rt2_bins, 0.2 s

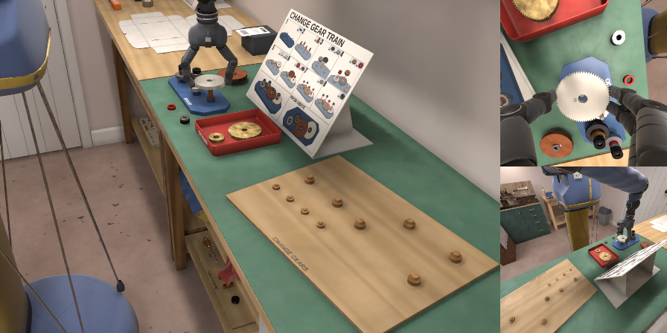R 590 145 947, -1 1 -100, -97 24 1, 85, tips 0 -57 176, 15 50 178, -15 51 178. Base. Camera 317 -1288 1571, 23 81 -54, 96 -27 1

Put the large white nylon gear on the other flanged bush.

0 128 129 126 128 128 128 138 128 128 128 128 128 128 128 128 128 128 128 128
